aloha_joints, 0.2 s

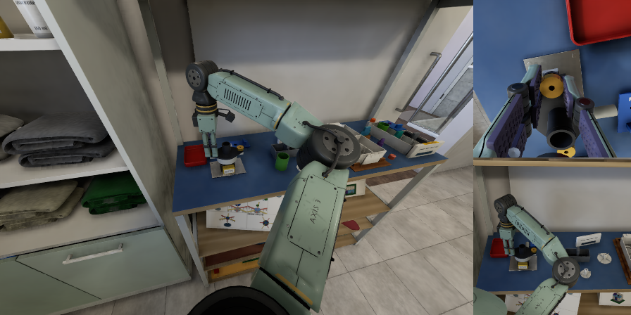R joints 37 107 -73 92 108 -105 -33, 720 106 102, 0 0 -100, 100 6 0, 23. Torso joints 569. Camera 242 2 450, 78 2 -63, 3 -100 0
[0.639, 1.864, -1.278, 1.605, 1.888, -1.839, -0.577, 0.19, 0.569]

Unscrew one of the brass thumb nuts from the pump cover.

[0.641, 1.870, -1.279, 1.606, 1.894, -1.839, -1.065, 0.11, 0.569]
